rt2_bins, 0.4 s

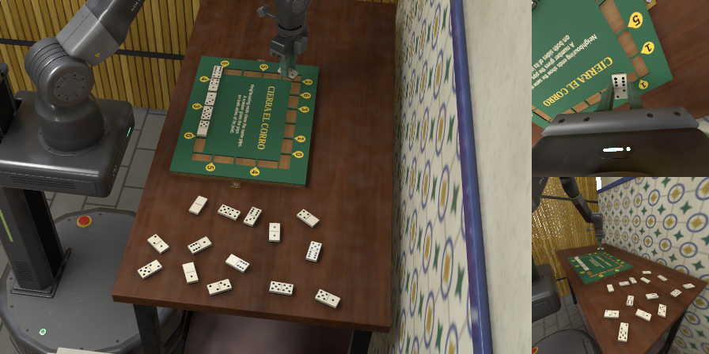R 533 337 86, 1 0 -100, 45 89 0, 23. Base. Camera 659 -1175 1373, -8 66 -75, 99 13 1

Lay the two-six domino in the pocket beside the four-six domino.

0 59 149 126 128 128 182 220 128 128 128
